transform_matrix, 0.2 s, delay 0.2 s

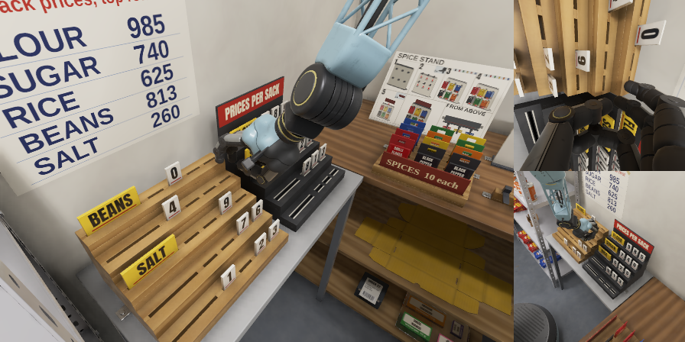R 672 -268 982, 60 -18 -78, 75 -22 62, 3, tips 0 9 163, 30 51 178, 0 36 178, -30 -25 119. Camera 456 196 1364, 29 -74 -61, -93 -37 1
matrix: 0.282 0.752 0.595 0.672 0.959 -0.221 -0.175 -0.268 0.000 0.621 -0.784 0.982; gripper: 0.003; thumb: 0.000 0.009 0.163; index: 0.030 0.051 0.178; middle: 0.000 0.036 0.178; ring: -0.030 -0.025 0.119

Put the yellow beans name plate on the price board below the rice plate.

matrix: 0.282 0.745 0.605 0.728 0.959 -0.223 -0.173 -0.185 0.006 0.629 -0.778 0.998; thumb: 0.000 0.010 0.163; middle: 0.000 0.037 0.179
